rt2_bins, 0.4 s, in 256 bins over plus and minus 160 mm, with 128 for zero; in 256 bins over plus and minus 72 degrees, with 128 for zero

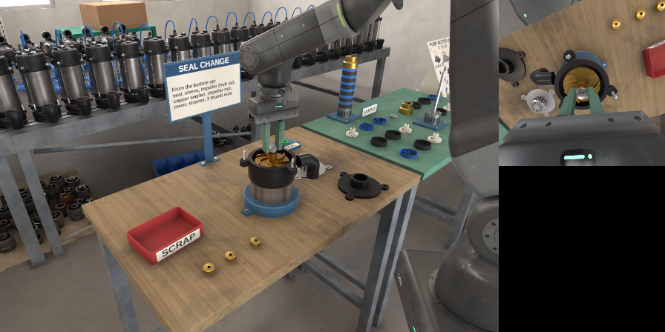R 460 -277 163, 0 0 -100, 84 55 0, 23. Camera 400 492 534, 13 -86 -49, -99 -15 -1

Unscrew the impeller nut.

0 128 128 128 128 128 118 176
